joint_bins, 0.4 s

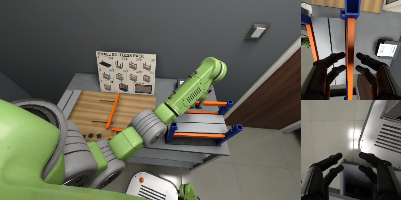R joints -20 -9 -11 53 151 45 95, 158 -221 516, -1 -21 -98, -31 93 -19, 40, tips 18 -28 147, 18 28 147, -18 28 147, -18 -28 147. L joints -31 13 67 34 122 139 -7, 541 -57 1052, 11 2 -99, 95 29 11, 26, tips 18 20 147, 18 -22 147, -18 -21 147, -18 21 146. Torso joints 789. Base. Head 20 55. Camera 100 23 1625, 54 20 -82, 34 -94 0

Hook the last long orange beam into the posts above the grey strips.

128 128 128 128 128 128 128 80 128 128 128 128 128 128 128 128 128 128 128 128 128 133 142 117 117 142 117 52 128 128 128 128 128 128 128 128 128 128 128 128 128 128 128 128 128 128
